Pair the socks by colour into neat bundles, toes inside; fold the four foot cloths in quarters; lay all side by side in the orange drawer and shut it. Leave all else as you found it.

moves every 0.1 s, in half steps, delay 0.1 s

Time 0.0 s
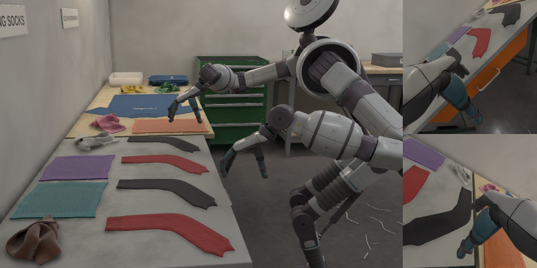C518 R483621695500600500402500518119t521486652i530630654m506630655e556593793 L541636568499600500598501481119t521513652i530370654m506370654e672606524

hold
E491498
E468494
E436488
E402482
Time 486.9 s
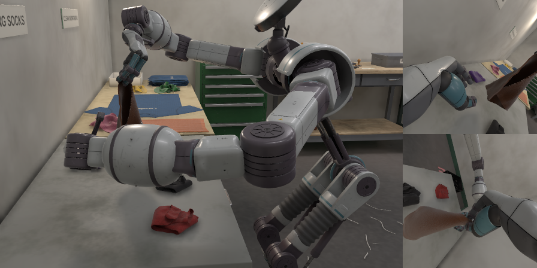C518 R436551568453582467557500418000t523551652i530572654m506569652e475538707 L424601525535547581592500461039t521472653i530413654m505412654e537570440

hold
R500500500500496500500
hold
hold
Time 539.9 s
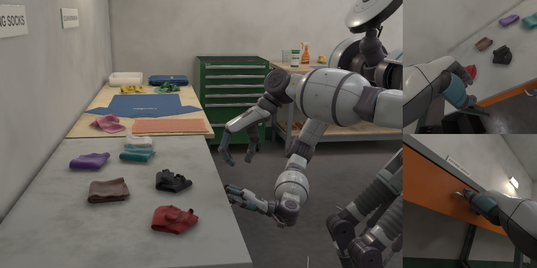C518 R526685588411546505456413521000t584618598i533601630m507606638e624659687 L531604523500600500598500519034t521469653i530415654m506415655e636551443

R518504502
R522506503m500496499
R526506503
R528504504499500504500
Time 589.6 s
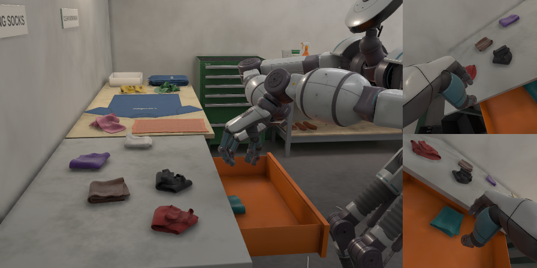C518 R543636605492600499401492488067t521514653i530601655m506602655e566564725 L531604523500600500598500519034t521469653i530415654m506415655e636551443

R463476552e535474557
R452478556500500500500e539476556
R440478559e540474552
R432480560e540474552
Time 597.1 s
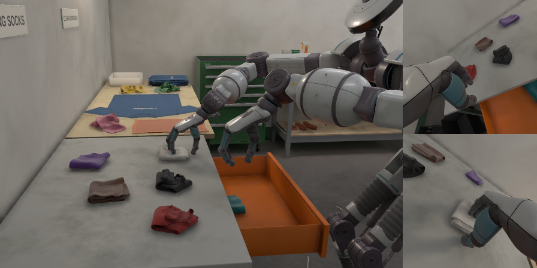C518 R485640637491600499401491488066t521515653i530601655m506601654e575561738 L531604523500600500598500519034t521469653i530415654m506415655e636551442

R541502477
R541502479
R539502479i500500499e500498500
R537502483
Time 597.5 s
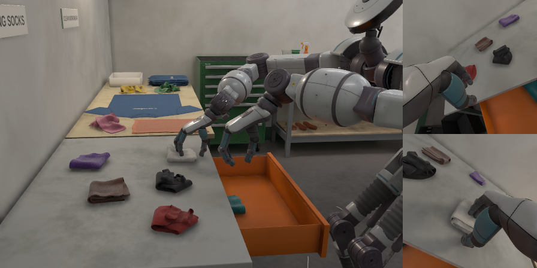C518 R494640632491600499401491488066t521515653i530601655m506601654e576562738 L531604523500600500598500519034t521469653i530415654m506415655e636551443

R524502489m499500500
hold
Ri500500501
hold
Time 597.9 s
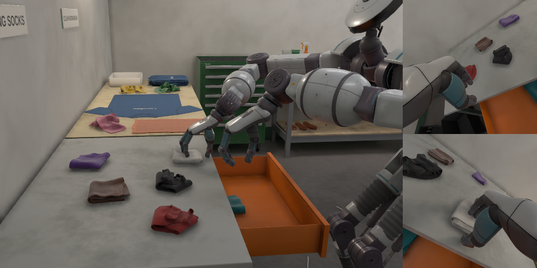C518 R498640630491600499401491487066t521515653i530601654m505601654e576562738 L531604523500600500598500519034t521469653i530415654m506415655e636551443

R502500500
R516500502m501500500
R530502504
R536502505
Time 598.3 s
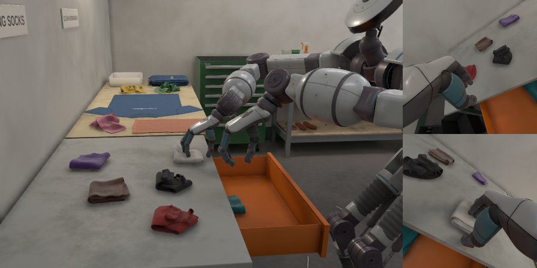C518 R501640631491600499401491487067t521515653i530601655m506602654e577562739 L531604523500600500598500519034t521469653i530415654m506415655e636551443

R534502504500500500500
R526504503500500502500
R520504503e507496509
R514504504499500504500
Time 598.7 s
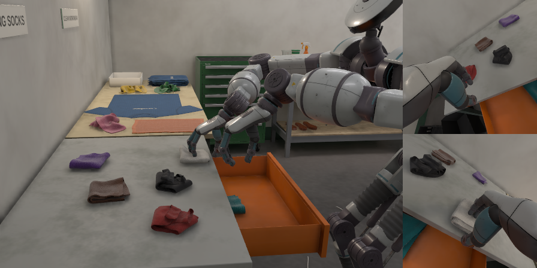C518 R507641632490599498401489488067t521515653i530601655m506602654e579563742 L531604523500600500598500519034t521469653i530415654m506415655e636551443

R510504501499500510500t500501500
R510510501498502516500i500499500
R510512501497500522500m500499500
R510514501497500524500t500504500i500498500
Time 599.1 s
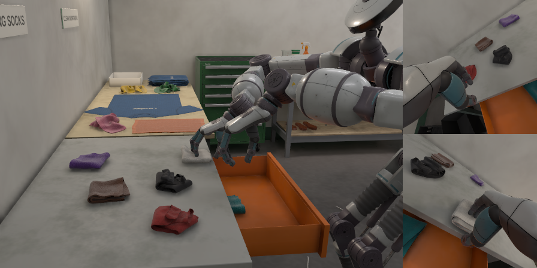C518 R508642632478598497403478488066t521515653i530601655m506602654e582566744 L531604523500600500598500519034t521469653i530415654m506415655e636551442

R508514501497500526500t500501500i500499500
R508514501497500526500t500502500i500498500
R508512501497500524500t500505500i500496500m500497500e511522506
R508508501497500520500t500501500i500497500e510518503
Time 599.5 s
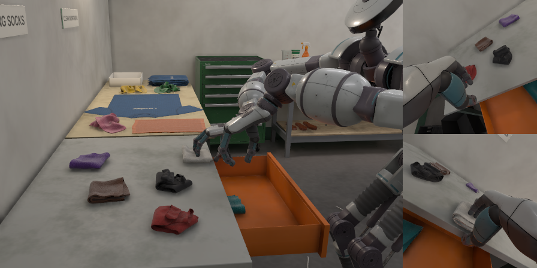C518 R509644632461592495409460489062t521518653i530600655m506601654e585572745 L531604523500600500598500519034t521469653i530415654m506415655e636551442

R508506501498500516500t500503500m500499500
R508506501498500514500t500499500m500499500
R508504501498500514500t500502500i500495500m500496500
R510504501498500512500t500503500m500495500
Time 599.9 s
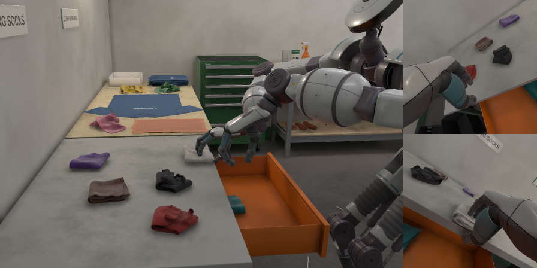C518 R511644632451587494414450490059t521520653i530598655m506599654e587576746 L531604523500600500598500519034t521469653i530415654m506415655e636551443

R510504501498500512500t500504500i500495500m500495500
R508504501498500512500t500504500i500495500m500495500
R508504501498500512500t500504500i500494500m500495500
R508504501498500512500m500495500
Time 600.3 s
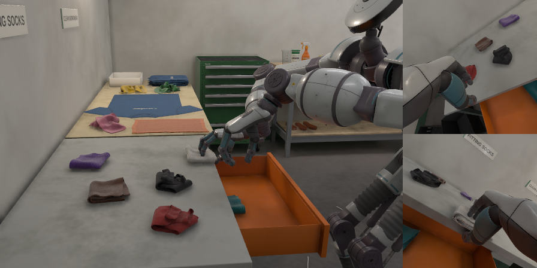C518 R512644632443582493419443490048t522524653i530592655m506593655e589579747 L531604523500600500598500519034t521469653i530415654m506415655e636551443

R510504501498500514500t500504500i500495500m500495500
R510502501498500516500t500504500m500495500e502512498
R510504501498500516500t500504500i500495500m500495500
R508504499498500516500t499500500i500498500m500499500
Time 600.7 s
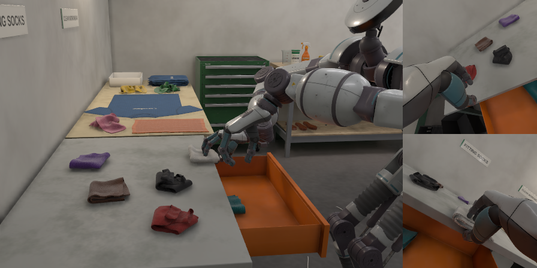C518 R514644633435575491425434491039t522529653i530587655m506588655e590582747 L531604523500600500598500519034t521469653i530415654m506415655e636551443

R510504501498500518500t500505499i500494499m500498499
R510504501498500518500t500510498i500492498m500496499
R510504501498500518500t501512498i500491498m500495499
R508504501498500518500i500493498m500496499
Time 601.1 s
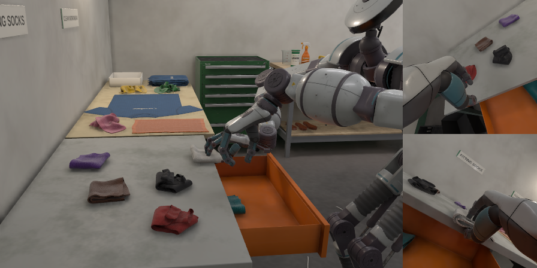C518 R516644633425566490435425492025t522537652i530580654m506585654e592587746 L531604523500600500598500519034t521469653i530415654m506415655e636551443

R506506501500500516500t500505499i500495499m500497499
R506506501498500512500t500504499i500495499m500497499
R506504501499500510500m500497500
R506500501499500508500m500497500e497502496
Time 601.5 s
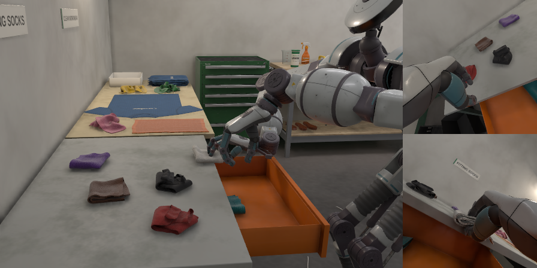C518 R517645633419558489442419493017t522542651i530577653m506582653e593590746 L531604523500600500598500519034t521469653i530415654m506415655e636551443

R504498501499502506500t500503500i500496500e495500495
R502496500499502504500m500498500
R502496500t500503500i499495500m500497500
R502496500500500502500t500504500i499494499m500497500
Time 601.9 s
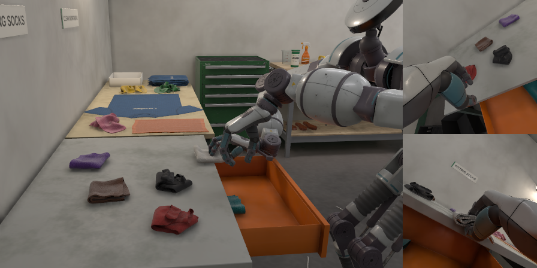C518 R518644633417555490445417494014t522543651i530576654m506580654e592590745 L531604523500600500598500519034t521469653i530415654m506415655e636551443

R502496500t500504499m500496499
Rt500505499i500494498m500496499
Ri500494498
Rt500505499
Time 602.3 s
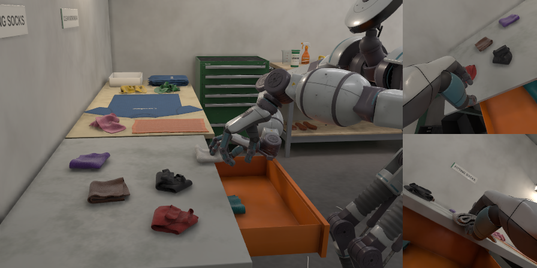C518 R518643633417555490445416494010t522545651i530574654m506577653e592590745 L531604523500600500598500519034t521469653i530415654m506415655e636551443

hold
Ri500494498
Ri500493498m500497500
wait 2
Rt500505499i500493498m500497499
Rt500506499
hold
Ri500492498m500497499
hold
R500500500t500506498
R506494501t500507498m500496499
R512486502
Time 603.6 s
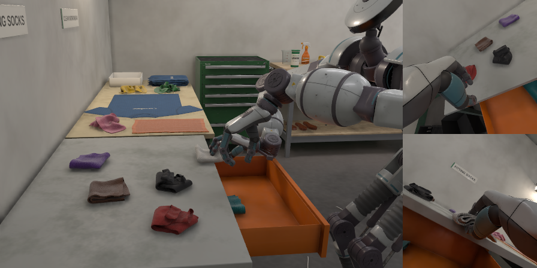C518 R518643633417555490445416494009t522545652i530574655m506575654e592590745 L531604523500600500598500519034t521469653i530415654m506415655e636551443

R518488502
R522492505i499492498
R530496504
R538500503500500498500e509498509
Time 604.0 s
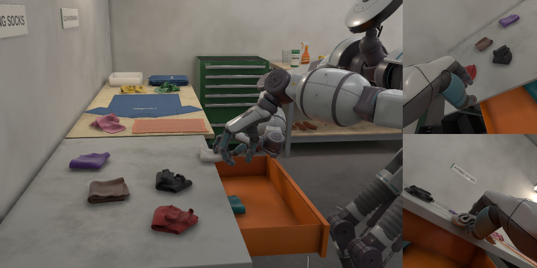C518 R523641634417555490445417494008t522545652i529573655m506574654e595590747 L531604523500600500598500519034t521469653i530415654m506415655e636551443

R542502503501500496500t501508498i500491497m500497499
R542500503501500494500
R538502505501500494500
R534504504501500494500
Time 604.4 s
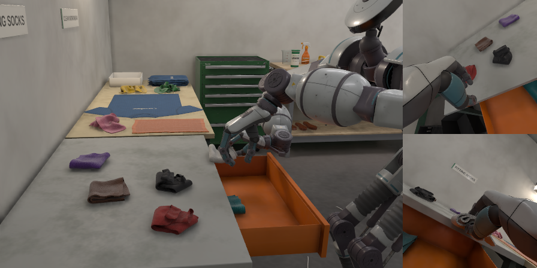C518 R532641635419558490442419494008t522545652i530573655m506573654e597590749 L531604523500600500598500519034t521469653i530415654m506415655e636551443

R530510502501500492500
R524514501501500490500e501496504
R520518501502500488500m500497499
R518518500502500486500
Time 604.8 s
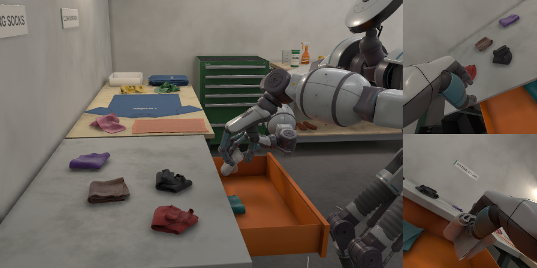C518 R538644635424564490437423493008t522545652i530572655m506573654e599590750 L531604523500600500598500519034t521469653i530415654m506415655e636551443

R512514502
hold
hold
hold
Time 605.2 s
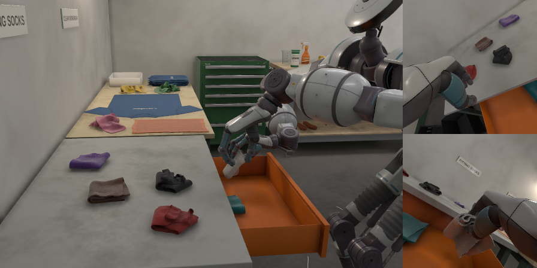C518 R540646635426567491434426493008t522545652i530572655m505573654e599590751 L531604523500600500598500519034t521469653i530415654m506415655e636551443

hold
hold
hold
hold
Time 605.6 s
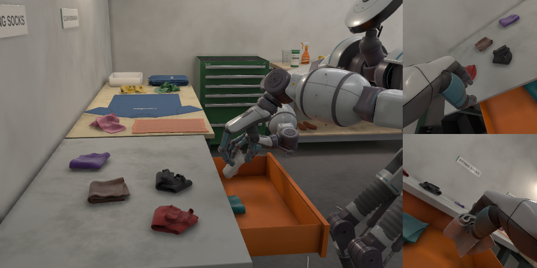C518 R540646635426567491434426493008t522545652i530572655m505573654e599590751 L531604523500600500598500519034t521469653i530415654m506415655e636551443

hold
hold
hold
hold
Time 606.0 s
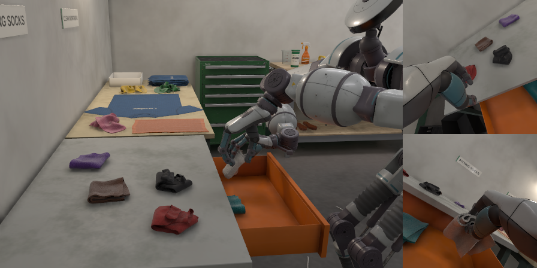C518 R540646635426567491434426493008t522545652i530572655m505573654e599590751 L531604523500600500598500519034t521469653i530415654m506415655e636551443

hold
hold
hold
hold
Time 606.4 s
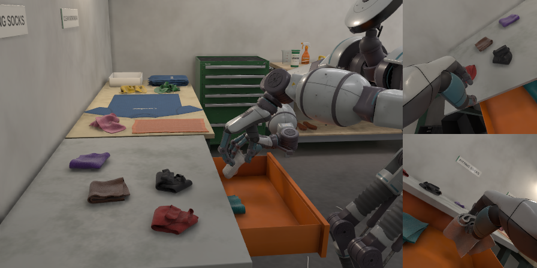C518 R540646635426567491434426493008t522545652i530572655m505573654e599590751 L531604523500600500598500519034t521469653i530415654m506415655e636551443

hold
R498502500
R488506496500500498500
R476508495501500496500
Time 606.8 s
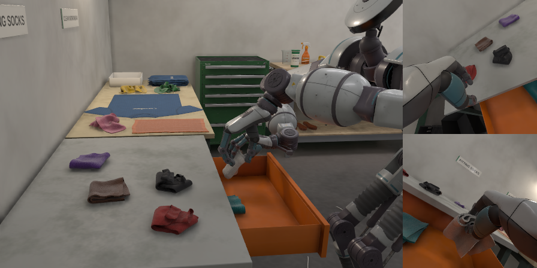C518 R539647635427567491433426493008t522545652i530572655m505573654e599590750 L531604523500600500598500519034t521469653i530415654m506415655e636551443

R470510496501498496500
R472512496501498496500
R474514497501500496500e485496490
R474514497501500494500
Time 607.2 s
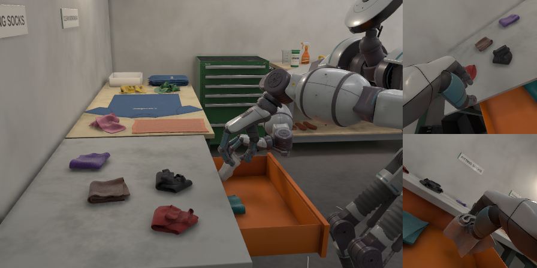C518 R533650634429570491431428492008t522545652i530572655m505573654e597589749 L531604523500600500598500519034t521469653i530415654m506415655e636551443

R474514495501500494500
R474516497501500494500
R476518497501500494500
R476518497501500494500
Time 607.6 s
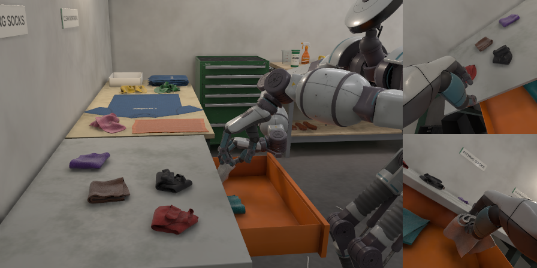C518 R527653633432573491428431491008t522544652i530572655m505573654e594589747 L531604523500600500598500519034t521469653i530415654m506415655e636551443

R476518497501500494500
R478518497501500494500e487496490
R488512498
R496502499t501509497
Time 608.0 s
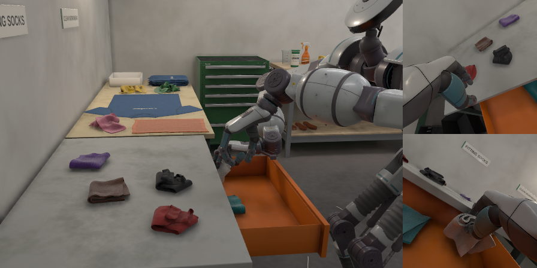C518 R523657633435575492425434491007t522544652i530572655m505572654e592589746 L531604523500600500598500519034t521469653i530415654m506415655e636551443

hold
hold
hold
hold
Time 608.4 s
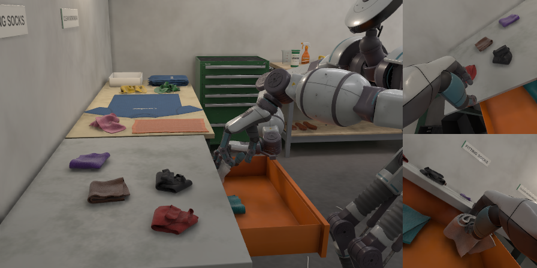C518 R523657633435575492425434491007t522544652i530572654m505572654e592589746 L531604523500600500598500519034t521469653i530415654m506415655e636551443

R500502500500500498500
R508506501
R516510502501500496500
R522514503501500494500
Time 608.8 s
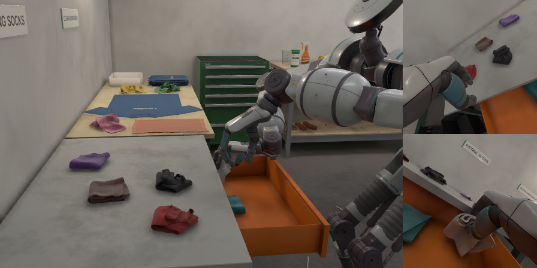C518 R525658633436576492424435491008t522544652i530572654m505572654e593590746 L531604523500600500598500519034t521469653i530415654m506415655e636551443

R522514503501500494500
R520514503501500492500
R520514503501500492500
R520514503501500492500
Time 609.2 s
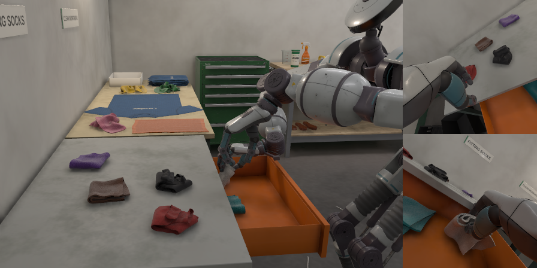C518 R529661634440580492421439491008t522544652i530572654m505572654e594590747 L531604523500600500598500519034t521469653i530415654m506415655e636551443

R520516503501500492500e500498502
R518516500501500492500e496496499
R518514500501500492500
R518514502501500490500
